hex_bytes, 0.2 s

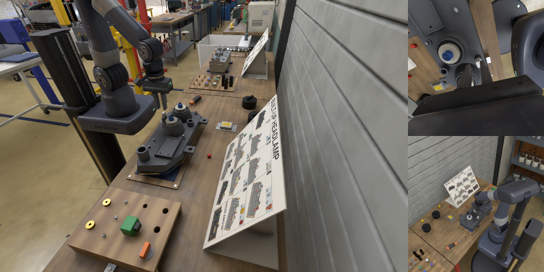R -191 397 703, 0 100 0, -96 0 29, 21. Base. Camera 1417, -2 63 78, 100 3 0

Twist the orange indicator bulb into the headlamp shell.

94078A7B1800800800CF2800800800
